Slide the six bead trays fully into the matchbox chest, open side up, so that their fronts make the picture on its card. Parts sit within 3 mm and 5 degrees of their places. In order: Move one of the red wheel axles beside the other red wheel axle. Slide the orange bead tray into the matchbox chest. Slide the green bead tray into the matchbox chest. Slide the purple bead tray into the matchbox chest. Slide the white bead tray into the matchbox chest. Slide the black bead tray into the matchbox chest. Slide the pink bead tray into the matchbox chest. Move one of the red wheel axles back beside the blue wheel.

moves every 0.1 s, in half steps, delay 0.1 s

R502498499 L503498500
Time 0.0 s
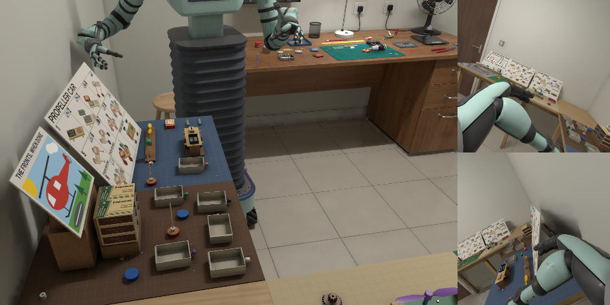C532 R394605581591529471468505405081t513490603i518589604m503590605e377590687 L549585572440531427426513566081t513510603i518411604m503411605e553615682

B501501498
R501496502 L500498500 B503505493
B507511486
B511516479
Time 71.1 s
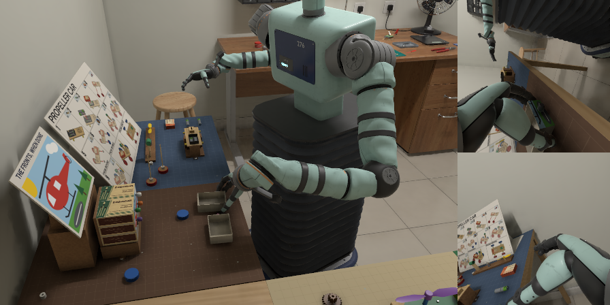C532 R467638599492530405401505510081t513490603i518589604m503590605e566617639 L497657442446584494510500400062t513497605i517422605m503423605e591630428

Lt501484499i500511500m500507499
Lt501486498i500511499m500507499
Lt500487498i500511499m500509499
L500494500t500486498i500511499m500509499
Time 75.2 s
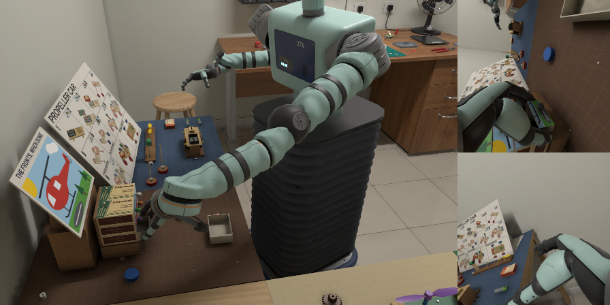C532 R467638599492530405401505510081t513490603i518589604m503590605e567617639 L453648406444582490516499401050t513491604i517429605m503429605e535595431

Lt500502500i500498500m500498500
Lt500506500i500495500m500495500
Li500496500
L504496502t500503500i500499500m500498500
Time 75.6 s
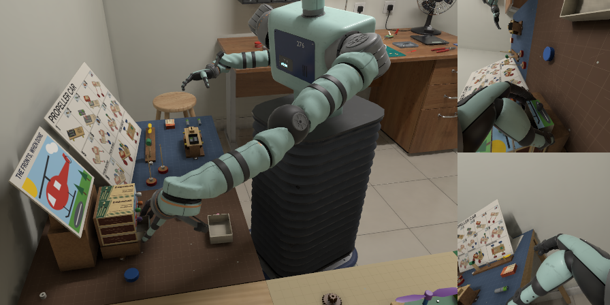C532 R467638599492530405401505510081t513490603i518589604m503590605e567617639 L453648406444582490516499401058t513495604i517425605m503425605e535595431

hold
L506496501
L524496504
L545496507
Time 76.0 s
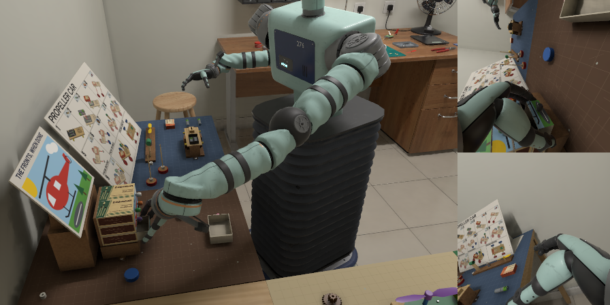C532 R467638599492530405401505510081t513490603i518589604m503590605e567617639 L454648406444582490517499401060t513497604i517424605m503424605e536596430

L557498503
L555498494
L541500474
L523500458
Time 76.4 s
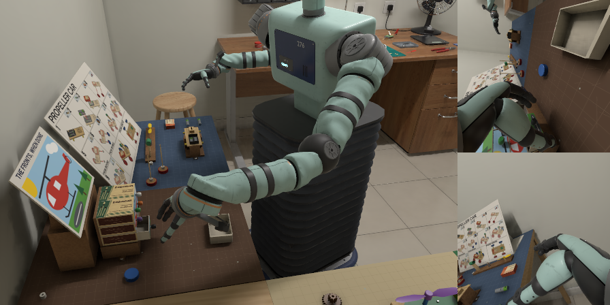C532 R467638599492530405401505510081t513490603i518589604m503590605e567617639 L465648405444582489517498401060t513497604i517425605m503424605e552610424

L505498465
L492498484
L480496491
L474496493
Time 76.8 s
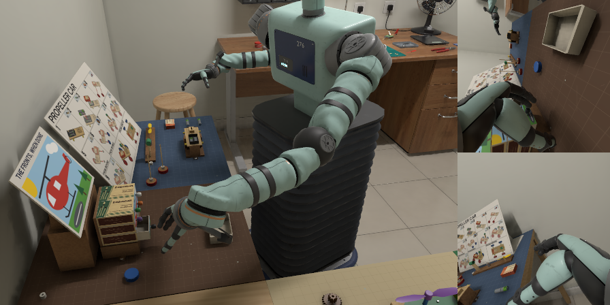C532 R467638599492530405401505510081t513490603i518589604m503590605e566617639 L465649399444582490516499401060t513497604i517425605m503424605e549605424

L479496496
L490494500499500498500e451442519
Le472464513
hold
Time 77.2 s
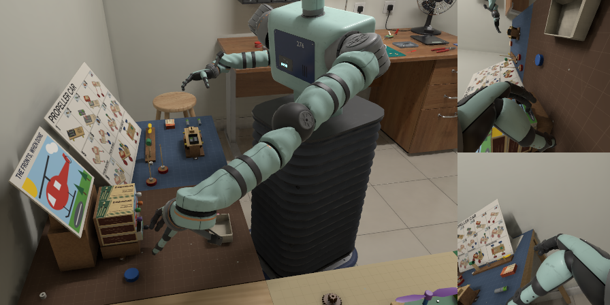C532 R467638599492530405401505510081t513490603i518589604m503590605e567617639 L461648399444582490516499401060t513497604i517425605m503424605e537593427

hold
hold
hold
L501498502500492500500e543562486
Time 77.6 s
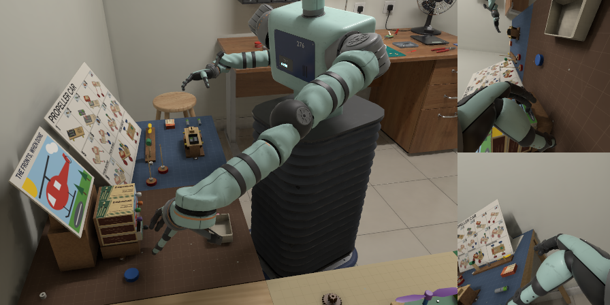C532 R467638599492530405401505510081t513490603i518589604m503590605e567617639 L461648398444582490516499401060t513497604i517425605m503424605e536591428

L504498507501484502500e569596480
L509498505501480502500e561576489
L508498506501478502500e543550496
L504498507500474503500
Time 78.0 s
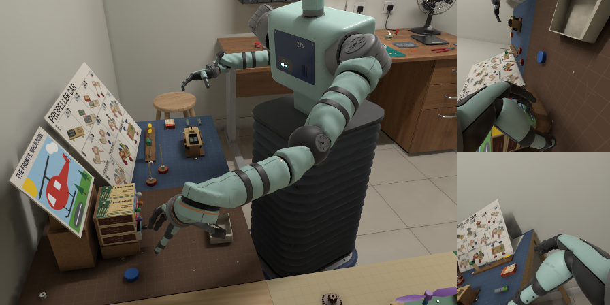C532 R467638599492530405401505510081t513490603i518589604m503590605e567617639 L461649399446583484528499404060t513497604i517425605m503424605e546605425

L498496507500474503500
L495498504501486502500
L494498499
L494496499
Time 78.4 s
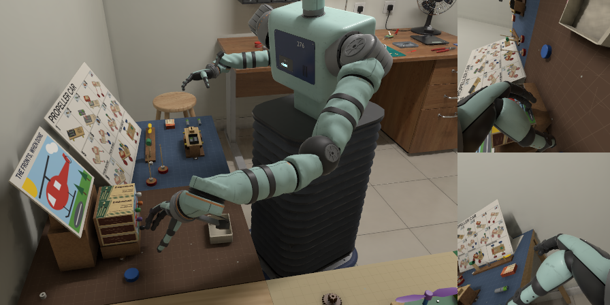C532 R467638599492530405401505510081t513490603i518589604m503590605e567617639 L461649400448582476541499409060t513497604i517425605m503424605e552612425

L501496502
L515496503
L529496507500494500500t500504500i500496500m500496500
L540492517500482500500t500505500i500495500m500495500
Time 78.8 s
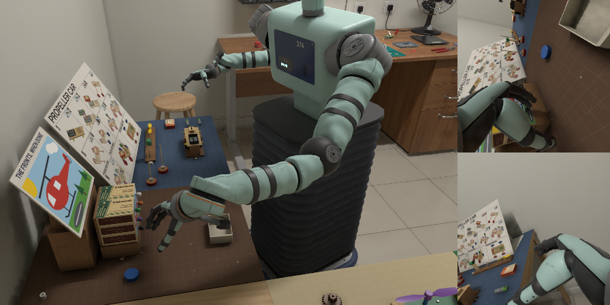C532 R467638599492530405401505510081t513490603i518589604m503590605e566617639 L462648400448582476542500409060t513497604i517424605m503424605e553612425

L548488528500468500500
L553480542500458500500
L552474551501452502500
L550470555503450500500
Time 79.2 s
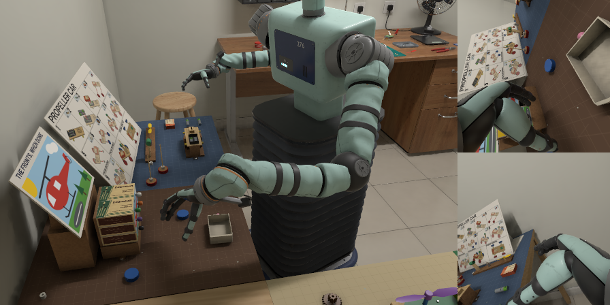C532 R467638599492530405401505510081t513490603i518589604m503590605e567617639 L473645407457582462565499424070t513502604i518420605m503419605e570621423

L547470554502450499500e543528514
L543470550502448499500e525530524
L541472547503448500500e510530528
L540474542503448500500e497530534
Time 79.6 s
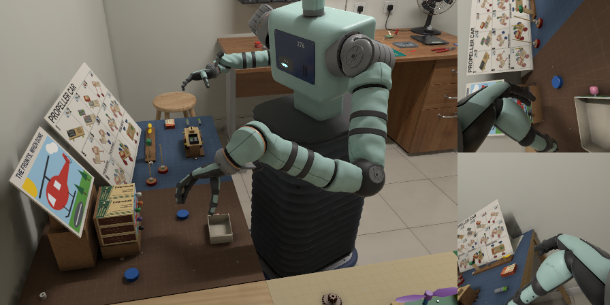C532 R467638599492530405401505510081t513490603i518589604m503590605e566617639 L483639418475583450589500454070t513502604i518420605m503419605e581628426

L539482535502448499500
L536490528500448500500
L528504521500452500500
L520520515500456497500
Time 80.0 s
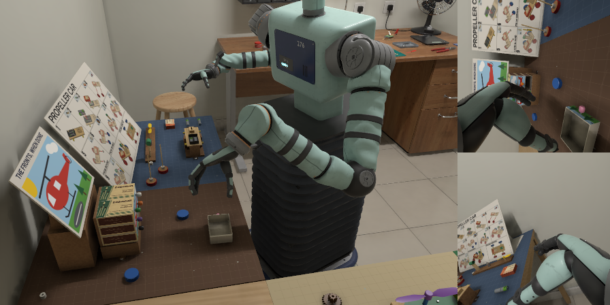C532 R467638599492530405401505510081t513490603i518589604m503590605e566617639 L491637424492583445599501487070t513502604i518420605m503419605e580635435

L512528508500466497500
L505518503499482498500
hold
hold
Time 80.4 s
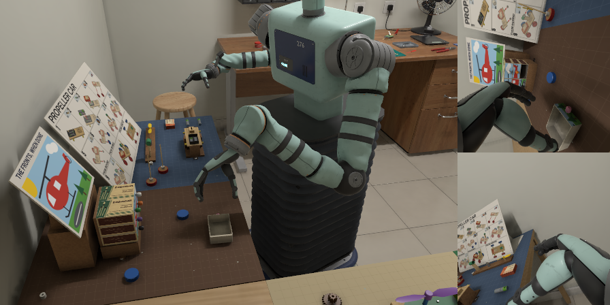C532 R467638599492530405401505510081t513490603i518589604m503590605e566617639 L494641426506583445599501512070t513502604i518420605m503419605e578640443

L504518492502500499500
L505540483
L503546482
L503544487
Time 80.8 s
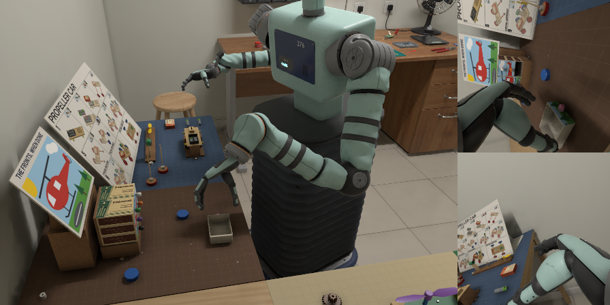C532 R467638599492530405401505510081t513490603i518589604m503590605e566617639 L495647424507584446599500513070t513502604i518420605m503419605e580640442

L504538492
L503532495t500497500i500503500m500503500
L502522499i500502500m500501500
L501510502t500492501i500505501m500503500
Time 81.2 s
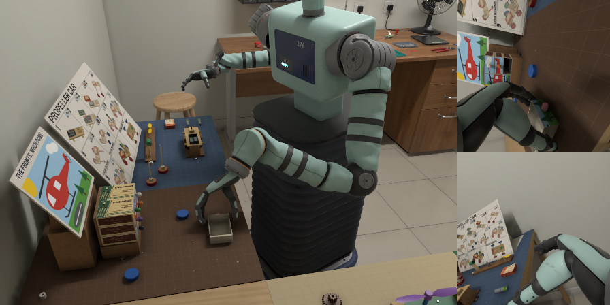C532 R467638599492530405401505510081t513490603i518589604m503590605e566617639 L495656422507584446599500513067t513500605i517421605m503421605e584640441

L503502500t500496500i500504500m500504500
Lt500496500i500504500m500505500
Lm500505500
Lt500497500i500504500m500505500
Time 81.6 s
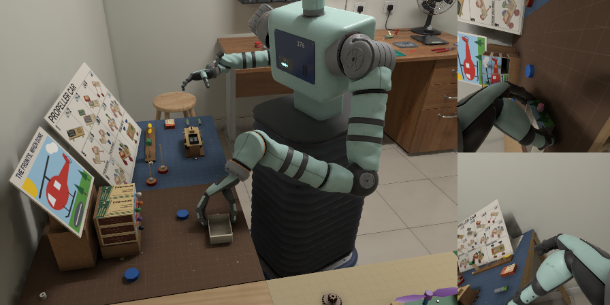C532 R467638599492530405401505510081t513490603i518589604m503590605e566617639 L495657423507584446599500512057t513495605i517425605m503425605e585640441

Lt500497500i500504500m500505500
Lt500497500i500504500m500505500
Lt500497500i500504500m500505500
Lt500501500i501504500m500499500
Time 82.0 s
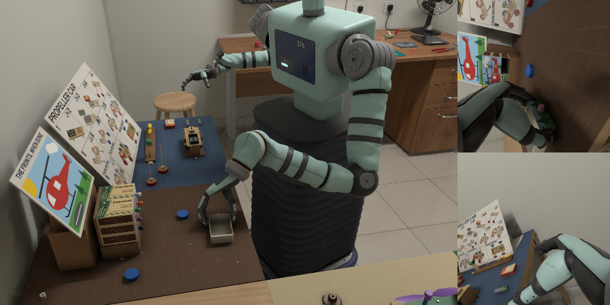C532 R467638599492530405401505510081t513490603i518589604m503590605e566617639 L495657422507584446599500512051t513493605i517429605m503430605e585640441

Li501505500m500499500
Lt500497500i500501500m500502500
Lt500489499i500505499m500505499
Lt501483498i500508499m500506499
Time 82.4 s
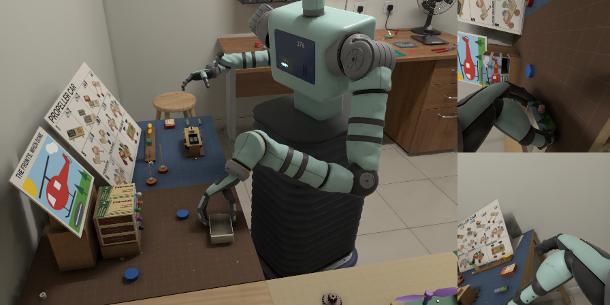C532 R467638599492530405401505510081t513490603i518589604m503590605e566617639 L495657422507584446599500512051t513494605i518431605m503430605e585640441

Lt501483498i500510499m500506499
L502496499500502500500t501483498i500511499m500508499
L500490497500508500500i500512499
L499482496500516500500
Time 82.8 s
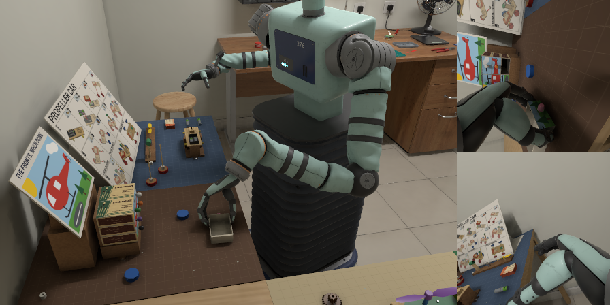C532 R467638599492530405401505510081t513490603i518589604m503590605e566617639 L495657422506584445599500511047t513491604i518432605m503431605e585640441

L498480491500526500500
L496480485500534500500
L493482482500542500500
L490484482502550499500
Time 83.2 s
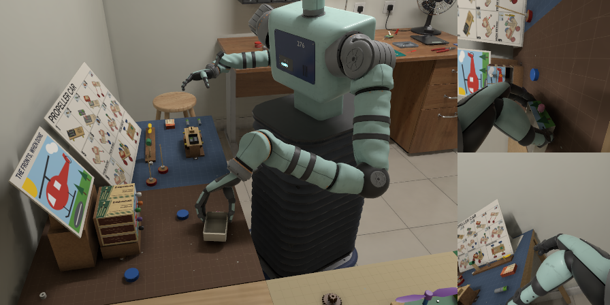C532 R467638599492530405401505510081t513490603i518589604m503590605e566617639 L493653420494583445599499489047t513491604i518432605m503432605e588635433

L487484485503552500500
L484484490501554502500
L482488494501554502500
L479488499503554500500
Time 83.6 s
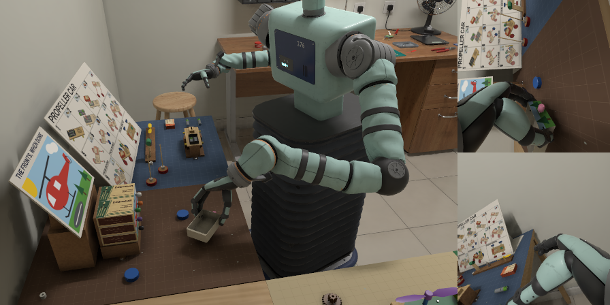C532 R467638599492530405401505510081t513490603i518589604m503590605e566617639 L489650417474583452587499451047t513491604i518432605m503432605e592623421

L474488503503554500500
L471490508500554500500
L466492512500554500500
L461492516503552500500
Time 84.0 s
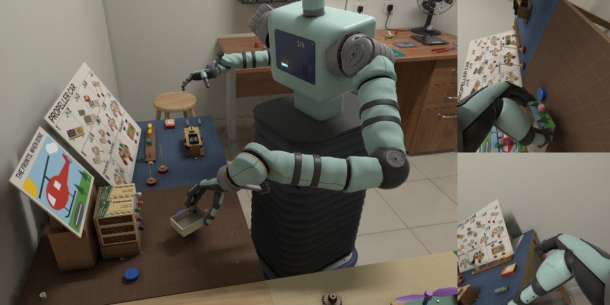C532 R467638599492530405401505510081t513490603i518589604m503590605e566617639 L482649419457584466560499420047t513491604i518432605m503432605e587614415

L454492517501550502500
L447494515500546500500
L447494507500538500500
L453494502500528500500
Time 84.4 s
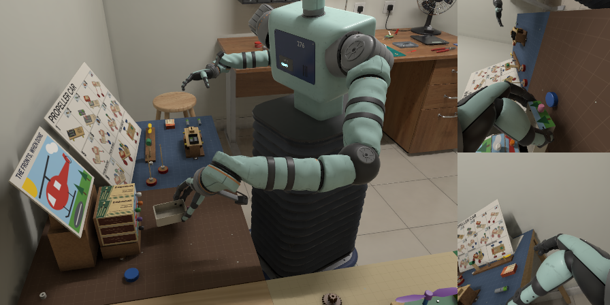C532 R467638599492530405401505510081t513490603i518589604m503590605e566617639 L471648423448584485527500404047t513491604i518432605m503432605e571612416

L473496502500514500500
hold
L503496500
hold
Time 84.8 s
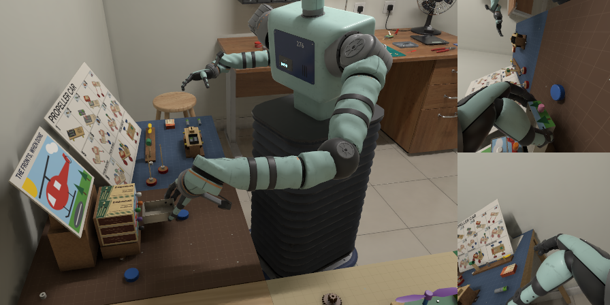C532 R467638599492530405401505510081t513490603i518589604m503590605e567617639 L465648423446584491518500402047t513491604i518432605m503432605e561610419

hold
L494496499500502503500
L486494499499502506500
L482494497
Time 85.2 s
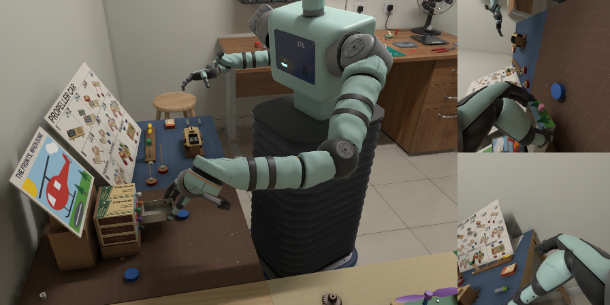C532 R467638599492530405401505510081t513490603i518589604m503590605e567617639 L464648423445583491517501401047t513491604i518432605m503432605e561610419

L482496497
hold
hold
hold
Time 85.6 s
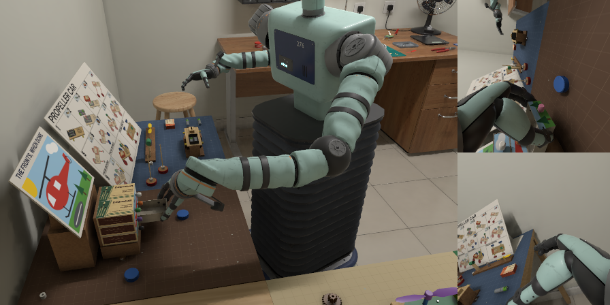C532 R467638599492530405401505510081t513490603i518589604m503590605e567617639 L461648422444583491517501401047t513491604i518432605m503432605e557609421

L487496497
L474496493
L468498493
L467498494
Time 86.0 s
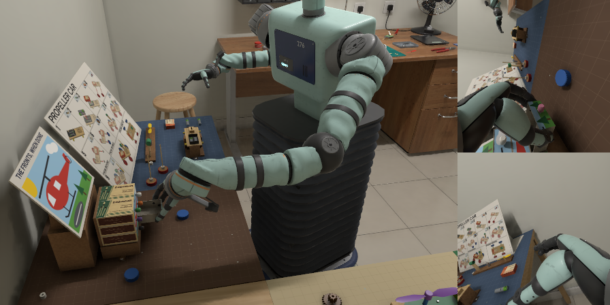C532 R467638599492530405401505510081t513490603i518589604m503590605e567617639 L457648421444583491517501401047t513491604i518432605m503432605e553608422

L473496496498500501500
L483494498t500487499i499508499m501506499
L493496498t500496500i500503500m500502500
Lt500501500i500499500m500499500
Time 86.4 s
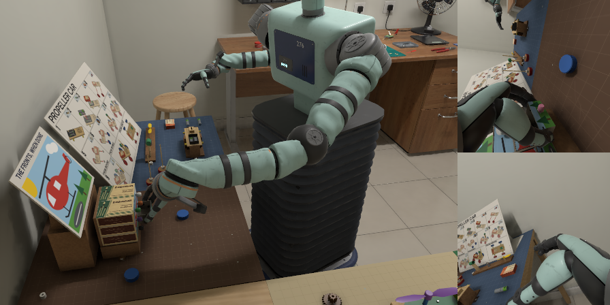C532 R467638599492530405401505510081t513490603i518589604m503590605e567617639 L452648421444582491517500401047t513492605i518432605m503432605e545605426

Lt500501500m500499500
Lt500501500i500498500m500498500
Lt500502500i500498500m500498500
Lt500505500i500494500m500494500
Lt500504500
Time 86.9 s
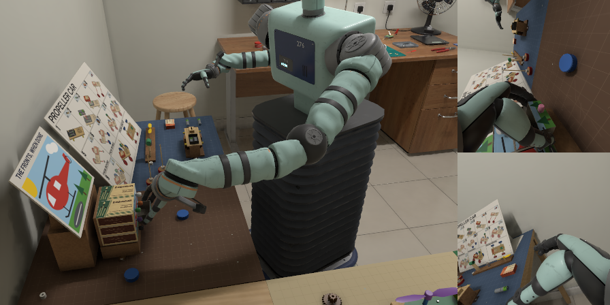C532 R467638599492530405401505510081t513490603i518589604m503590605e567617639 L451648420444582491517500401053t513495605i518429605m503429606e545605426

Lt500502500
Li500499500
L506496501t500499500
L522496505
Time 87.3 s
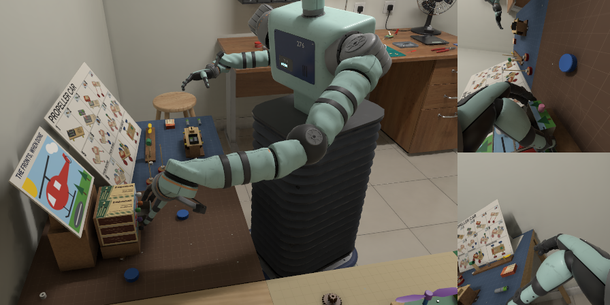C532 R467638599492530405401505510081t513490603i518589604m503590605e567617639 L452648420444582490517500401061t513498605i518424605m503424606e545605426

L543496509
L554498503
L551498492
L537500470
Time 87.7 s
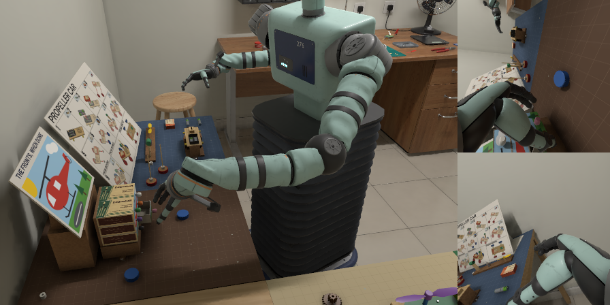C532 R467638599492530405401505510081t513490603i518589604m503590605e567617639 L460648421444582490517500402061t513497605i518424605m503424606e555609422

L522502454
L505502465
L493498482
L481496492
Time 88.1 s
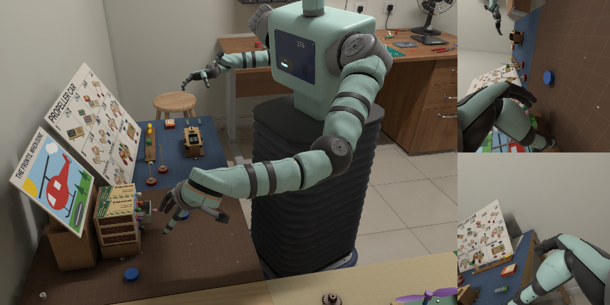C532 R467638599492530405401505510081t513490603i518589604m503590605e566617639 L464648413444582491517500401061t513497605i518424605m503424606e557609420

L472496494
L472496494
L475496495
L482496497
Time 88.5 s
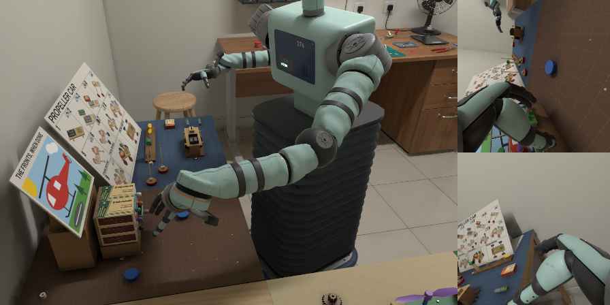C532 R467638599492530405401505510081t513490603i518589604m503590605e567617639 L458648412444582491517501401061t513497605i518424605m503424606e549605423

L492496499
L497496500
hold
L511496501
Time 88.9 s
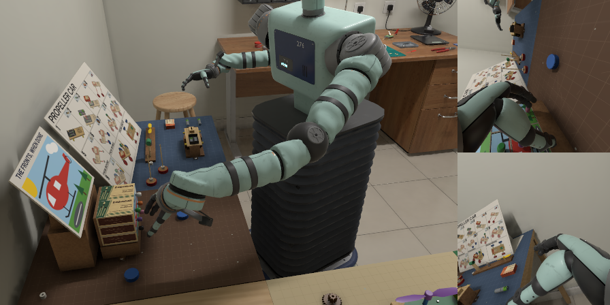C532 R467638599492530405401505510081t513490603i518589604m503590605e567617639 L455648412444582491517500401061t513497605i518424605m504424606e545603425

L525496505t500498500i500503500m500503500
L542492517t500495500i500505500m500505500
L551486534i500505500m500505500
L547476557504500502500t500495500i500504500m500505500
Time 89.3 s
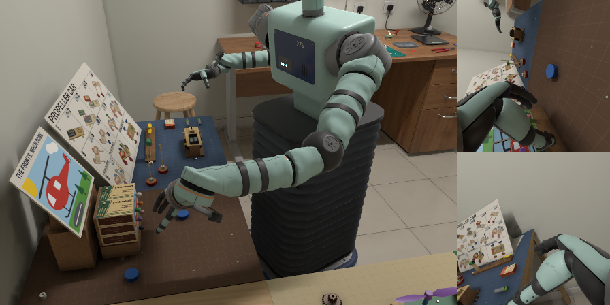C532 R467638599492530405401505510081t513490603i518589604m503590605e567617639 L462647414444582490517500402054t513494605i518428605m504427606e553607422

L536466582t500498500i500501500m500501500
L522464596t500493500i500505500m500503500
L510464600504502502500t499500500i500501500m500501500e518502493
L503468601t500494499i500505499m500503499
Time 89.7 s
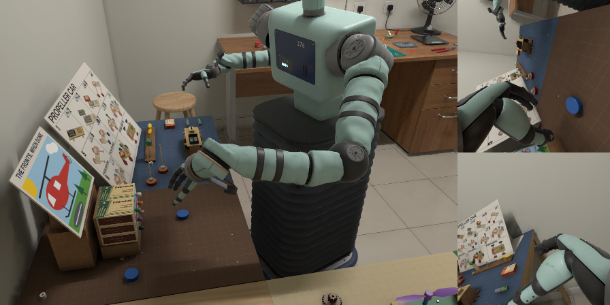C532 R467638599492530405401505510081t513490603i518589604m503590605e567617639 L468641432443582491518501402045t513489605i518432605m504431606e566611418

L500472604504500502500t500501500i500499500m500500499
L495476605504500502500
L492482604504500502500m500499500
L492492604504500502500
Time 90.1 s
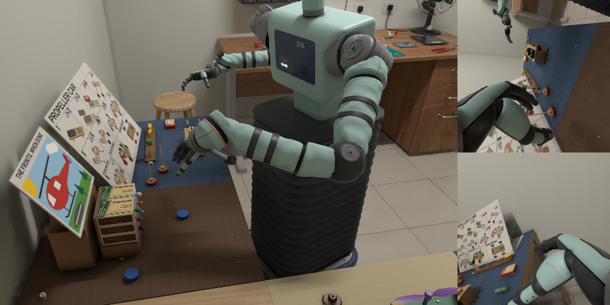C532 R467638599492530405401505510081t513490603i518589604m503590605e566617639 L468636452443581492518503402044t513489604i518432605m504432605e565612418

L493500602504500502500
L488512590504500502500
L484524572504500502500
L482532548
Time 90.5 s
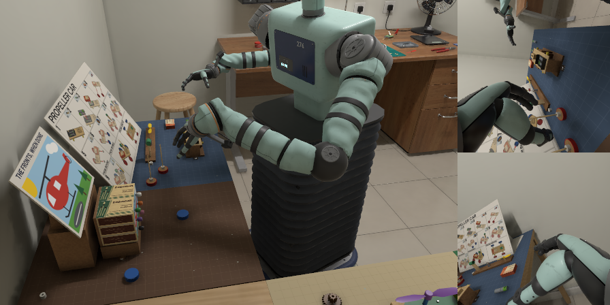C532 R467638599492530405401505510081t513490603i518589604m503590605e566617639 L465638477442581494519506402046t513490605i518432605m504431605e557616425

L482534525503502503500
L490520510
L500504503
hold
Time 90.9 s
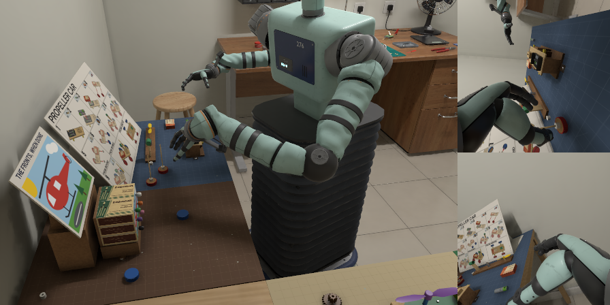C532 R467638599492530405401505510081t513490603i518589604m503590605e566617639 L461644482441580496518508402046t513490605i518432605m504431605e554620430

hold
hold
L487516497500498500500
L475532495
L472536497
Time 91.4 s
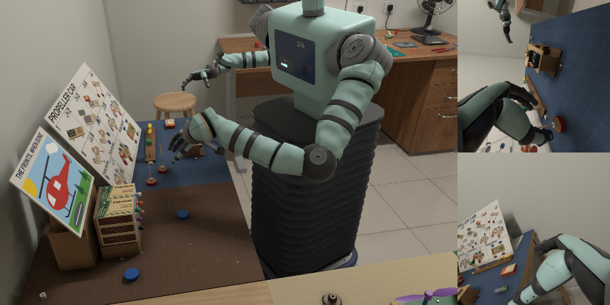C532 R467638599492530405401505510081t513490603i518589604m503590605e566617639 L459647482441581495518508402046t513490605i518432605m504431605e554621431

L473536499500500500500
L476530496
L482524497t500498500i500502500m500502500
L487518497t500496500m500501500
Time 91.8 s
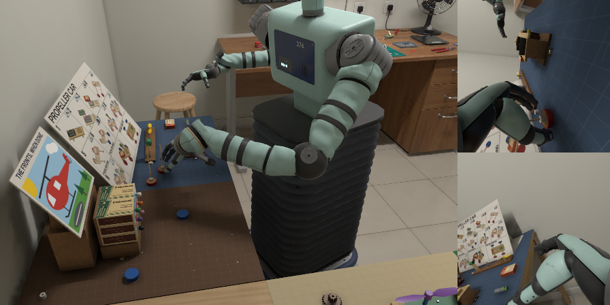C532 R467638599492530405401505510081t513490603i518589604m503590605e566617639 L454654481441581496518508402046t513490605i518432605m504431605e550623436

L493510498t500499500m500501500
Lm500501500
L502498499
hold
L503498500t500495500i500506500m500505500
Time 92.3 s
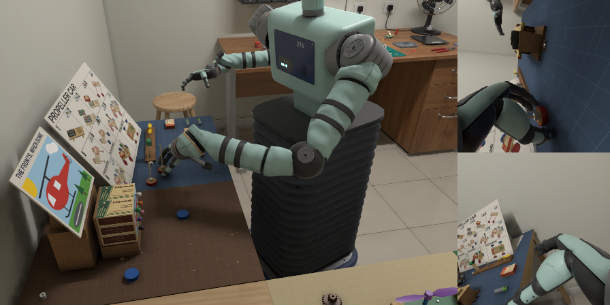C532 R467638599492530405401505510081t513490603i518589604m503590605e566617639 L451657481441581495518508402042t513488605i518433605m504433605e548623438

Lt500490500i500511500m500510500
Lt500496499i500502499m500501500
Lt501492499i500504499m500502500
Lt501490498i500505499m500502499
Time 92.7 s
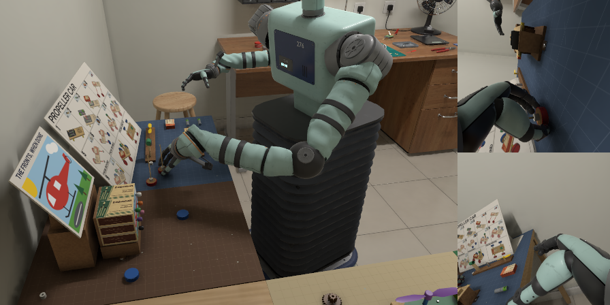C532 R467638599492530405401505510081t513490603i518589604m503590605e566617639 L451657481441581495518508402029t513482605i518441605m504440605e548623438

Lt500493499i500505500
L502486499t500497500m500501500
L502466496t500497499m500501500
L505444488t501495499i499505499e497482484
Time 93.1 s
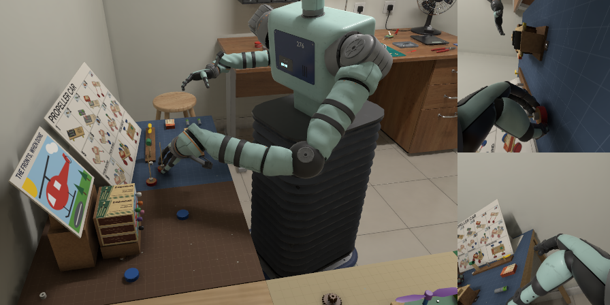C532 R467638599492530405401505510081t513490603i518589604m503590605e566617639 L451655481441581495518508402026t512479604i518440605m504441604e548623438

L510428474i499505499m500502500
L515428455500496500500t501494499i499506499
L521440431500492500500t501493499
L524460413500490500500t501492498i500507498m500501500
